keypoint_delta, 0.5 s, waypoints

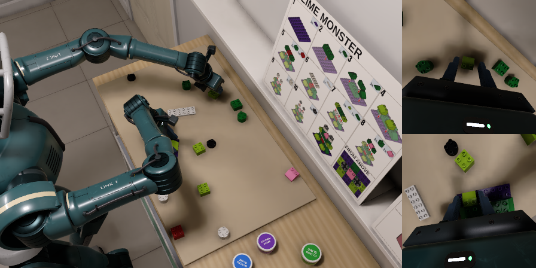R -135 1200 774, 43 90 -2, -5 1 -100, 42. L 2 1184 994, 26 91 33, 79 -1 -61, 44. Base. Camera 1242, -3 83 56, 100 4 0

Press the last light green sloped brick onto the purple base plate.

R501491499499500504498500495 L500512500 B500500500
